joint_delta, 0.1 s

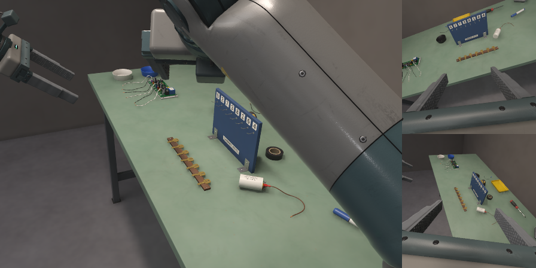R joints 98 44 -47 127 -94 85 42, 542 -105 488, 61 55 -57, 68 -73 3, 128. L joints 30 75 2 139 -104 80 24, 527 376 308, 74 -22 -63, -39 -91 -15, 105. Torso joints 704. Camera 183 -432 667, 62 59 -51, 71 -70 5

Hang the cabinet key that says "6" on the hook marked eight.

R501499500498500500500500 L620431372497456570539488 T499
